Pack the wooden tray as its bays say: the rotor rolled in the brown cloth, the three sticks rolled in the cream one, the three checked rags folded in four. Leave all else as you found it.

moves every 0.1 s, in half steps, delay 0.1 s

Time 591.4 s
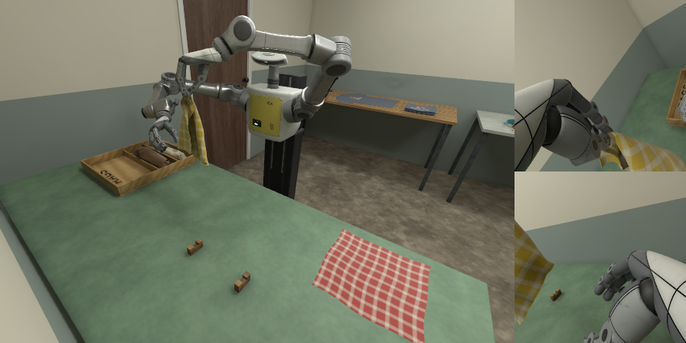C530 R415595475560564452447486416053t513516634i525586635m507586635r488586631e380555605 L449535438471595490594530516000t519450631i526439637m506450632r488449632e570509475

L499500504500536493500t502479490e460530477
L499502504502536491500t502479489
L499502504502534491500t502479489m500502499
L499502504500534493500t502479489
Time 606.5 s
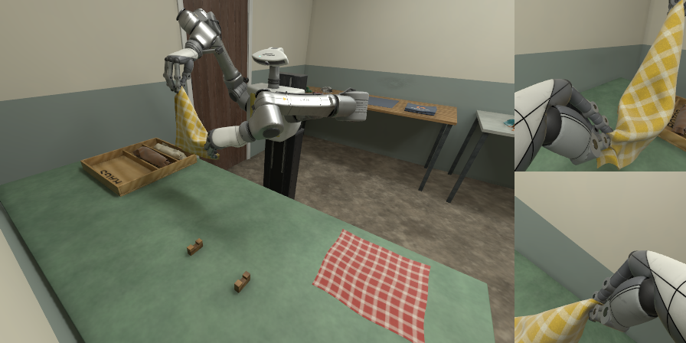C530 R434537463483595473450469419000t518547634i526557637m505550634r488552631e442486584 L467581435463575554591517539000t519450631i526438637m506451632r488449632e586546458

Rt504530485 Lt502478489
Rt504530485 Lt502478489
Rt504530485 Lt502478489
Rt504530485 L498498503t502478489
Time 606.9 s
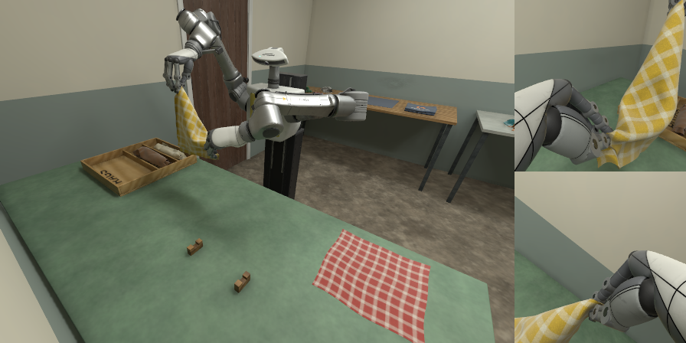C530 R434537463484595473450468419000t518547634i526557637m505550634r488552631e442486584 L467581435463575554591517539000t519449632i526438637m506451632r488449632e586546458

Rt504530485 Lt502478489
Rt504530485 Lt502478489i495523490
Rt504530485 Lt502478489
Rt504530485 Lt502478489
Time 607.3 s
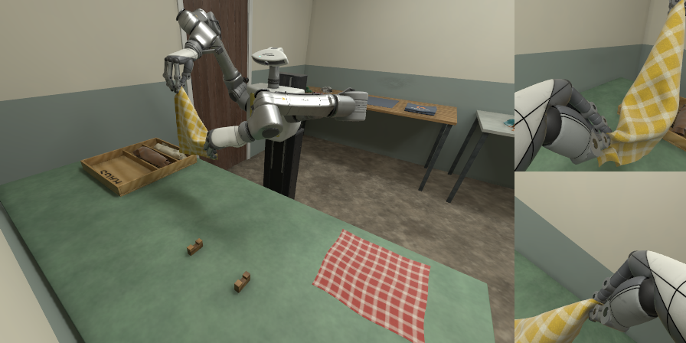C530 R434537463484595473450468419000t518547634i526557637m505550634r488552631e442486584 L466581435463575554591517539000t519449632i522437637m506451632r488449632e586546458

Rt504530485 Lt502478489i501526490
Rt504530485 Lt502478489
Rt504530485 Lt502479489
Rt504530485 Lt502479489
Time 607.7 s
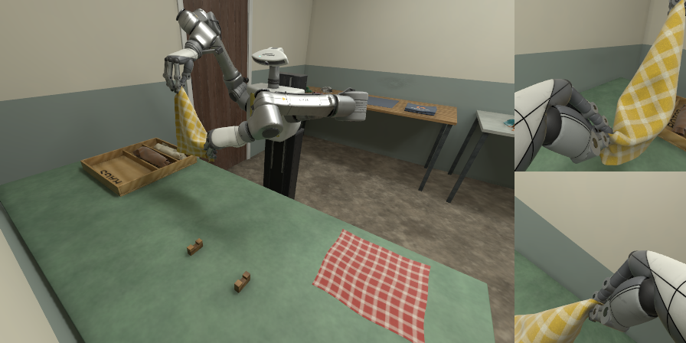C530 R434537463484595473450468419000t518547634i526557637m505550634r488552631e442486584 L466581435463575554591517539000t519448631i527438637m506451631r488449632e586546458

Rt504530485 Lt502480490
Rt504530485 Lt502480489
Rt504530485 Lt502480489
Rt504530485 Lt502480489
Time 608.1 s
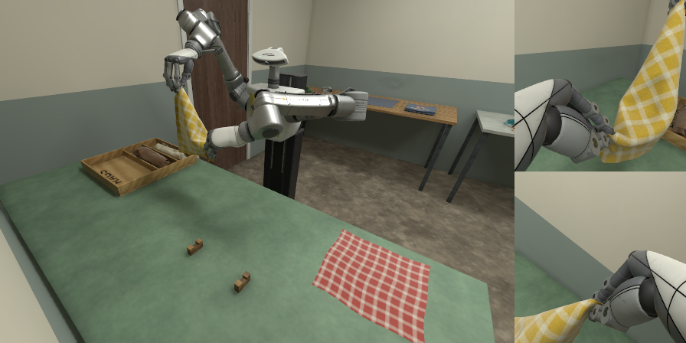C530 R434537463484595473450468419000t518547634i526557637m505550634r488552631e442486584 L466581435463575554591517539000t519448631i528439637m506451631r488449632e586546458

Rt504530485 Lt502480489
Rt504530485 Lt502480489
Rt504530485 Lt502480490
Rt504530485 Lt502480490
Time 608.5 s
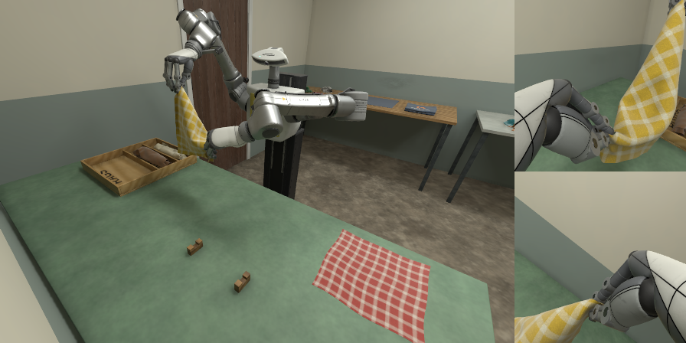C530 R434537463484595473450468419000t518547634i526557637m505550634r488552631e442486584 L466581435463575554591517539000t519448631i528439637m506451631r488449632e586546458

Rt504530485 Lt502480489
Rt504530485 Lt502480489
Rt504530485 Lt502480489
Rt504530485 Lt502480489
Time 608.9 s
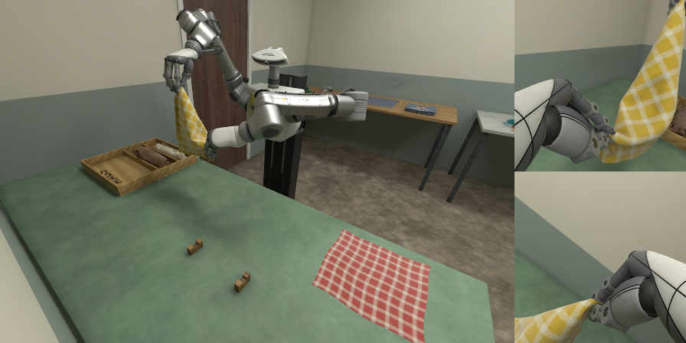C530 R434537463484595473450468419000t518547634i526557637m505550634r488552631e442486584 L466581435463575554591517539000t519448631i528439637m506451631r488449632e586546458

Rt504530485 Lt502480490i493523490
Rt504530485 Lt500491495i495514494m500494502r500493501
Rt504530485 Lt496515502i496496498m501482503r500479502
Rt504530485 Lt495527504i496482499m501472504r500471501
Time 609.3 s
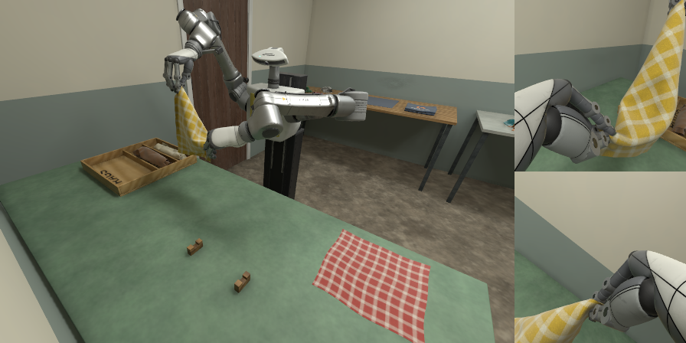C530 R434537463484595473450468419000t518547634i526557637m505550634r488552631e442486584 L466581435463575554591517539000t519447631i528439637m506448632r488444632e586546458

Rt504530485 Lt495528504i498482499m500477503r500479500
Rt504530485 Lt497520501i499485500m500486501r500490498
Rt504530485 Lt499509500
Rt504530485 Li500499500m500497500
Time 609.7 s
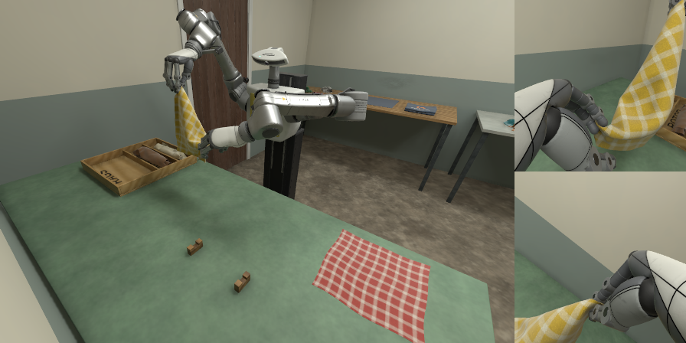C530 R434537463484595473450468419000t518547634i526557637m505550634r488552631e442486584 L466581435463575554591517539041t514477634i525420635m507421635r488419632e586546458

Rt504530485
Rt504530485
Rt504530485
Rt504530485
Rt504530485
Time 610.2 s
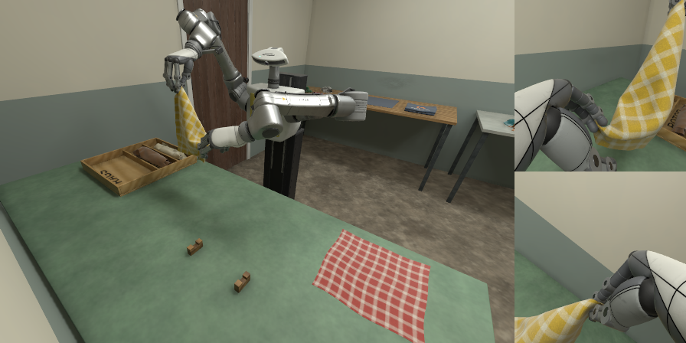C530 R434537463484595473450468419000t518547634i526557637m505550634r488552631e442486584 L466581435463575554591517539044t514479634i525420635m507420635r488419631e586546458

Rt504530485
Rt504530485
Rt504530485
Rt504530485
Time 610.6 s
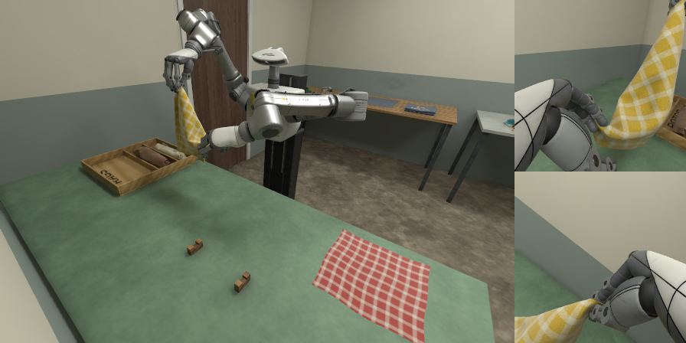C530 R434537463484595473450468419000t518547634i526557637m505550634r488552631e442486584 L466581435463575554591517539044t514479634i525420635m507420635r488419631e586546458

Rt504530485
Rt504530485 L502498504500498500500t500501500i500499500m500499500r500499500
Rt504530485 L506504505506492502500t500502500i500497500m500497500r500497500
Rt504530485 L513508503514484505500t500501500i500499500m500499500r500499500
Rt504530485 L518512503515480507500t499504500i500496500m500496500r500496500
Rt504530485 L519512502514480508500t500501500i500499500m500499500r500499500
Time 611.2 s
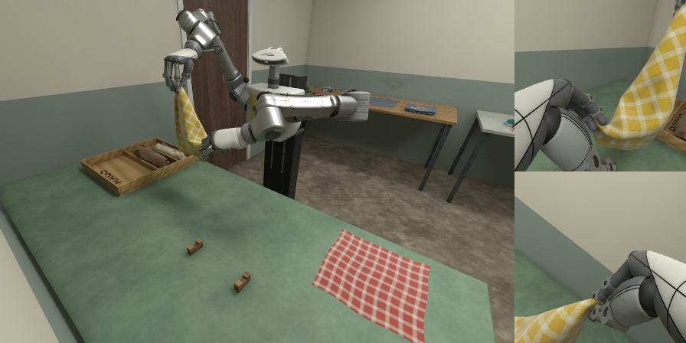C530 R434537463484595473450469419000t518547634i526557637m505550634r488552631e442486584 L468582436458572555588516545047t513480634i525418635m507418635r488417631e589546459

Rt504530485 L518512503515480509500t499504500i500496500m500496500r500496500
Rt504530485 L518512503517478508500t500501500i500499500m500499500r500499500
Rt504530485 L518512503517478508500t499504500i500496500m500496500r501496500e531514506
Rt504530485 L515510504515482507500t499506500i500495500m500495500r501495500e531520506
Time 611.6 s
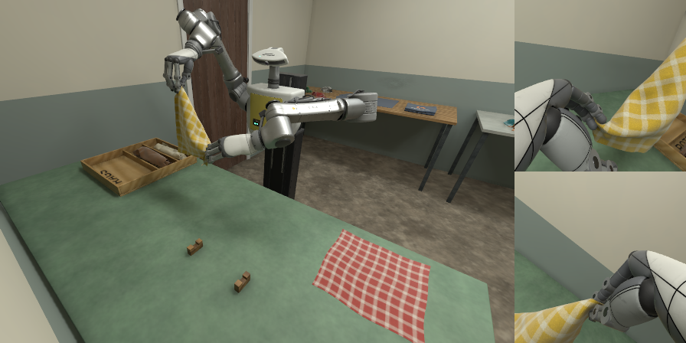C530 R434537463484595473450469419000t518547634i526557637m505550634r488552631e442486584 L471585435446563556579515560053t513484634i525414636m507414635r488414631e597547461

Rt504530485 L509506505509488505500m500495500r500495500
Rt504530485
Rt504530485
Rt504530485
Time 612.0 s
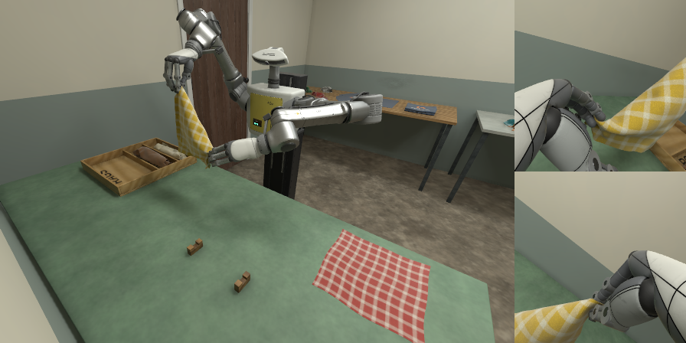C530 R434537463484595473450468419000t518547634i526557637m505550634r488552631e442486584 L473586435438557555572514568064t512489634i525410636m507409635r489409631e601549462

Rt504530485 L500498503
Rt504530485
Rt504530485
Rt504530485
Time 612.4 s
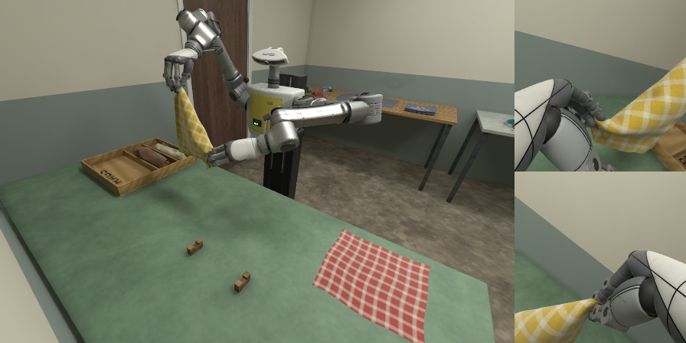C530 R434537463484595473450468419000t518547634i526557637m505550634r488552631e442486584 L473586435438557555572514568064t512489634i525410636m507409635r488408631e601549462

Rt504530485
Rt504530485
Rt504530485
Rt504530485
Rt504530485
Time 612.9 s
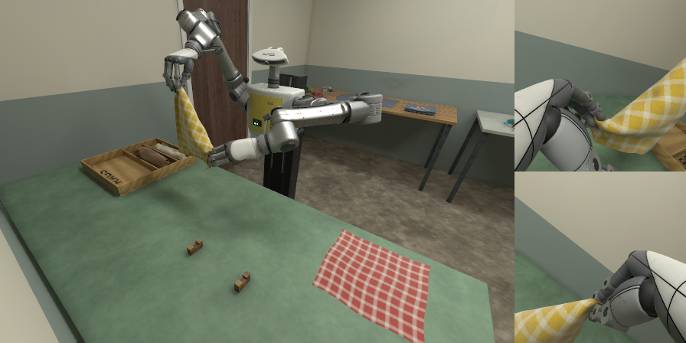C530 R434537463484595473450468419000t518547634i526557637m505550634r488552631e442486584 L473586435438557555572514568064t512489634i525410636m507409635r488408631e601549462

Rt504530485
Rt504530485
Rt504530485
Rt504530485 L504496501503500502500t500502500i500498500m500498500r500498500
Rt504530485 L512492494508498509500
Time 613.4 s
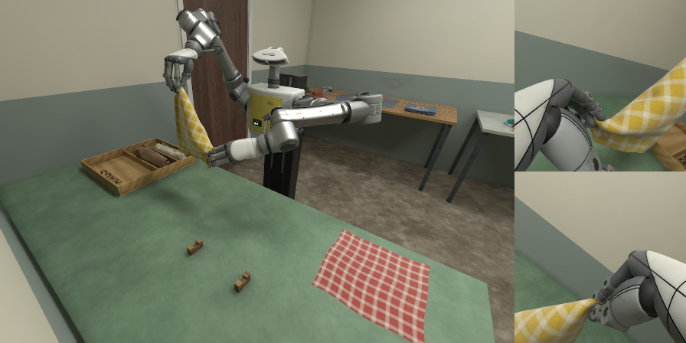C530 R434537463484595473450468419000t518547634i526557637m505550634r488552631e442486584 L473586435438557555572514568064t512489634i525410636m507409635r488408631e601549462

Rt504530485 L520488487513496515500t500502500i500497500m500498500r500498500
Rt504530485 L524488486517496518500t500502500m500498500r500498500e522560497
Rt504530485 L525490484518498519500t500503500i499497500m500497500r500497500e524568498
Rt504530485 L525492484518498519500m500497500e518564499
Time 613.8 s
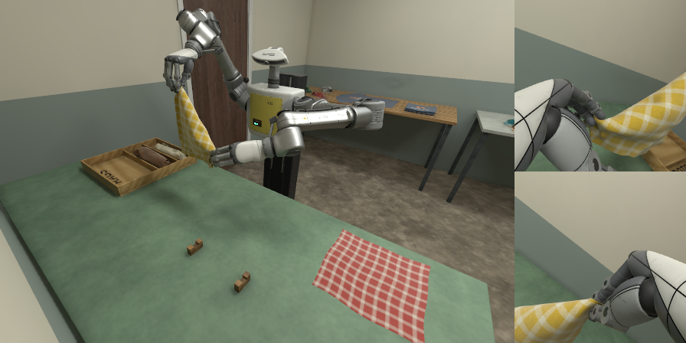C530 R434537463484595473450468419000t518547634i526557637m505550634r488552631e442486584 L476584433432546558570514570069t512492634i525407636m507407635r488406631e605556462

Rt504530485 L525494484518498516500i500498500r500498500e516558502
Rt504530485e496506492 L524496486513498513500e514556501
Rt504530485 L524494486510500510500e508550499
Rt504530485e500498493 L524494486508502509500e507548500
